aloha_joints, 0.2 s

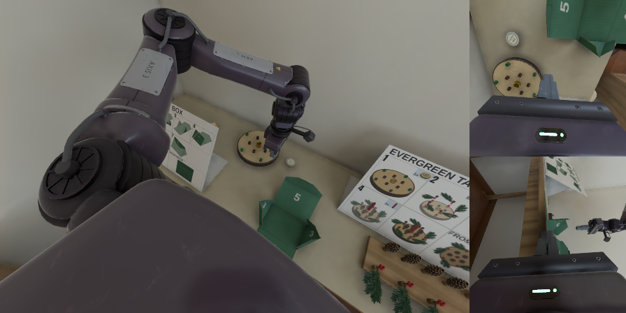R joints -3 41 -77 82 21 46 -69, 239 -15 0, 41 91 0, 0 0 100, 1. L joints 102 43 -116 99 -71 5 65, 487 218 180, 0 0 -100, -99 -17 0, 0. Torso joints 817. Base. Camera 106 50 717, 42 40 -82, 69 -72 0
[1.774, 0.750, -2.026, 1.725, -1.235, 0.095, 1.129, 0.00, -0.058, 0.721, -1.336, 1.428, 0.361, 0.808, -1.209, 0.01, 0.817, 0.000, 0.000, 0.000]

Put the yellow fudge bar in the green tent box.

[1.774, 0.751, -2.026, 1.725, -1.236, 0.095, 1.129, 0.00, -0.068, 0.752, -1.326, 1.433, 0.364, 0.829, -1.194, 0.00, 0.817, 0.000, 0.015, 0.000]
